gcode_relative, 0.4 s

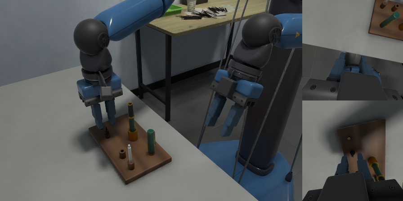R 600 -64 74, 0 0 -100, -100 8 0, 24. L 414 153 99, 41 -1 -91, -3 -100 0, 36. Base. Camera 806 441 473, -48 -69 -54, -81 59 -3

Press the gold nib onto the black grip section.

T1 G91 G1 X0.7 Y-0.1 Z-20.5 A0.5 B-0.1 C-1.5 S24.2
